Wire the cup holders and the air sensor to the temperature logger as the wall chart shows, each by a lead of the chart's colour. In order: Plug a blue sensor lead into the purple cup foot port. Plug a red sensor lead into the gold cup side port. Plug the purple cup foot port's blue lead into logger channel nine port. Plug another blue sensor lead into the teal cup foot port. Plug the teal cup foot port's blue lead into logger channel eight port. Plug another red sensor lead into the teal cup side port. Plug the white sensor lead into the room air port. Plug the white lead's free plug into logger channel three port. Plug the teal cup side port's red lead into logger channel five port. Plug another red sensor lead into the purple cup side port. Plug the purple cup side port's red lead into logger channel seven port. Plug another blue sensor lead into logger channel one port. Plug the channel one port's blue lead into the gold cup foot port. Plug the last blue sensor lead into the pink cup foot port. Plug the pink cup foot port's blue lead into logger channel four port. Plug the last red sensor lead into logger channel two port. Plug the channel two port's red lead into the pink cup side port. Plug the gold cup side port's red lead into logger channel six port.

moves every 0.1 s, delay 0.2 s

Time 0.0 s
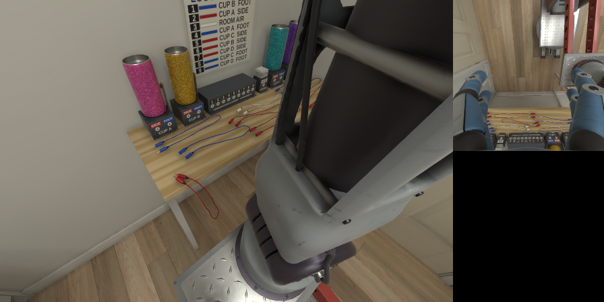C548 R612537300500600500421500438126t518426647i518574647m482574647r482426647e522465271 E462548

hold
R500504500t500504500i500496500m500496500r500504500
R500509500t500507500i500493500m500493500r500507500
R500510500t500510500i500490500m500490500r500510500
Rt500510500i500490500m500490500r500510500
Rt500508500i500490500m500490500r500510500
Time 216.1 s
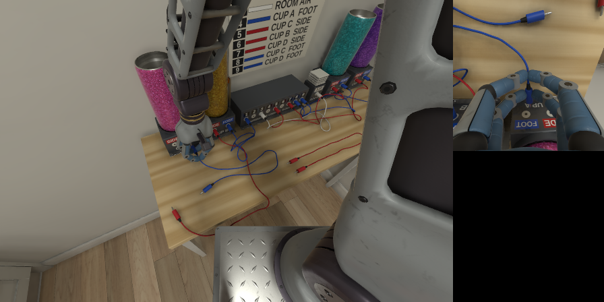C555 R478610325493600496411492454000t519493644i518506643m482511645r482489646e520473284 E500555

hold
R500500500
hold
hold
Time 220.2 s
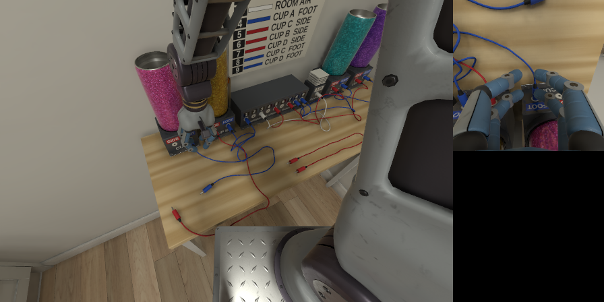C555 R484603331493600498409493458019t519483647i518517647m482517647r482483647e528469280 E500555

R557490498501500496500
R557493499
R552495499500500497500
R546496499500500497500
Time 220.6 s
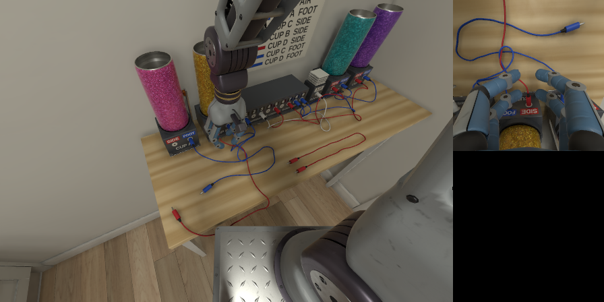C555 R506597330497600500409497458023t519480647i518519646m482519646r482481646e539465272 E500555

R536497500
R527499500501500498500
R514500500
R505500500
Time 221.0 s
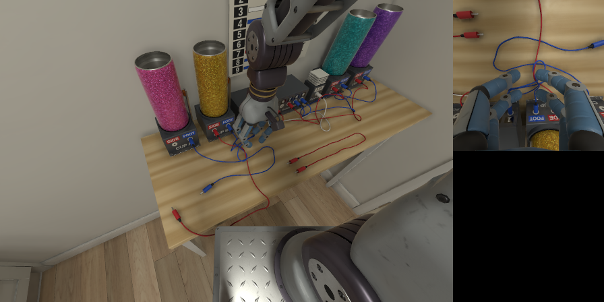C555 R523596330499600500409499458023t519480647i518519646m482519646r482481646e544464268 E500555

hold
hold
hold
B497498504
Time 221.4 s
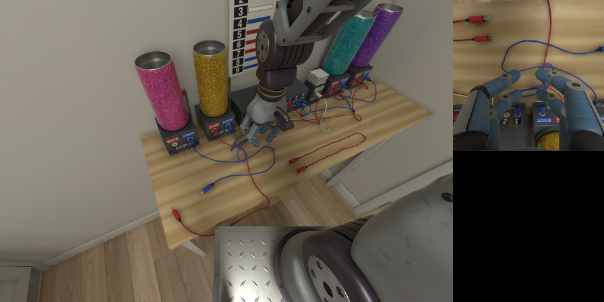C555 R526596330500600500409500458023t519480647i518519646m482519646r482481646e544464268 E500555

B489494516
B477489533
B465484550
B456481563
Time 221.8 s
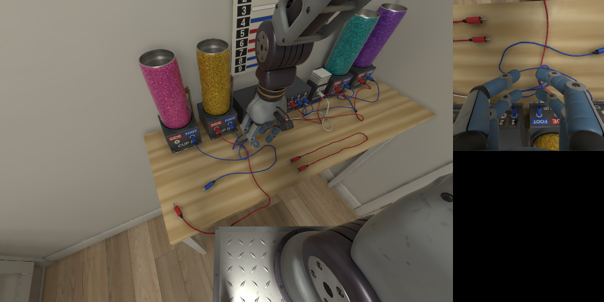C555 R526596330500600500409500458023t519480647i518519646m482519646r482481646e544464268 E500555

B450480570
B448482572
B450486568
B457490560
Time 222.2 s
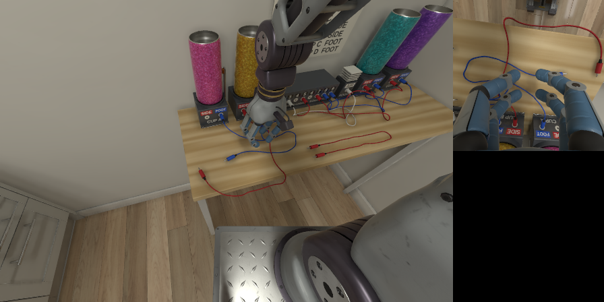C555 R526596330500600500409500458023t519480647i518519646m482519646r482481646e544464268 E500555

B467494546
B479497529
hold
hold
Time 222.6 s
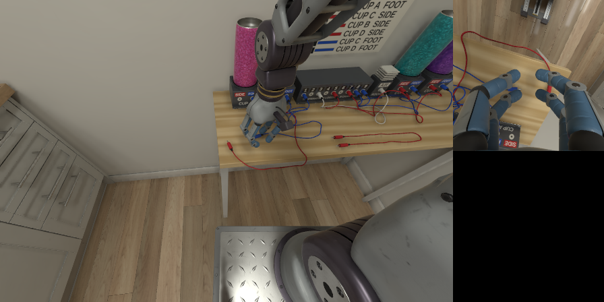C555 R526596331500600501409501458023t519480647i518519646m482519646r482481646e544464268 E500555

hold
hold
hold
hold
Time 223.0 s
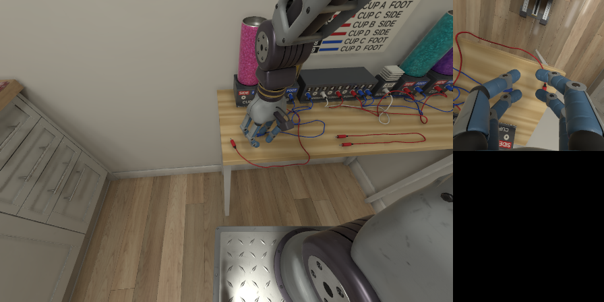C555 R526596330500600500409500458023t519480647i518519646m482519646r482481646e544464268 E500555

R500494500500505500500
R499489501500511500500
R498489502500522500500
R496494503500534500500
R496497504500545501500
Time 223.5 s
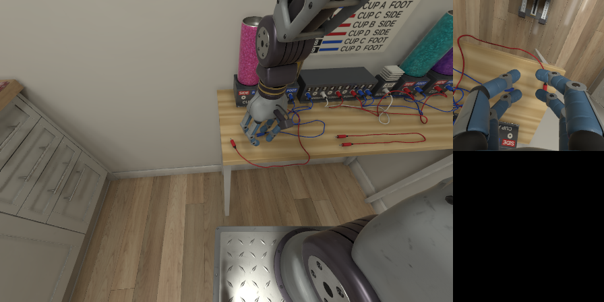C555 R525593331500600501405500467023t519480647i518519646m482519646r482481646e545464265 E500555

R495498507500550501500
R496500509500553501500
R496501511500554500500
R498502513500555500500
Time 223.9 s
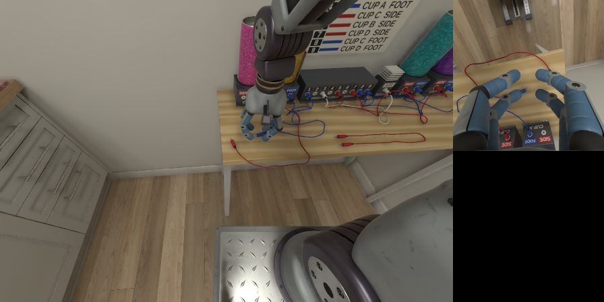C555 R524592333500600500404500529023t519480647i518519646m482519646r482481646e544464267 E500555

R499502514500555500500
R501503515500555501500
R501503516500555501500
R503504517500555501500
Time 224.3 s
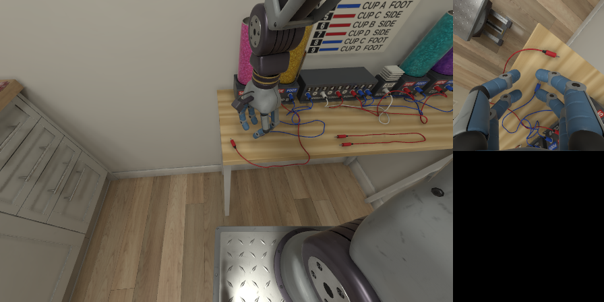C555 R523593338501600500451500587023t519480647i518519646m482519646r482481646e543465272 E500555

R504504517500555500500
R507505517501554500500
R508505517501554500500
R510505516500555500500
